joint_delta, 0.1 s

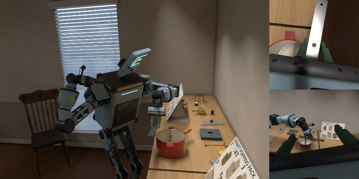R joints 59 63 50 140 -70 87 9, 257 -320 524, 81 59 -7, 57 -74 35, 110. L joints 109 7 -80 83 -102 66 17, 541 -130 229, 30 -50 -82, -86 -50 -1, 32. Torso joints 466. Base. Camera 1431 -1054 838, -73 63 -27, 66 75 -5

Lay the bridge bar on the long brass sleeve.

R499497504499501504498500 L501497500498500501501468 B500518550
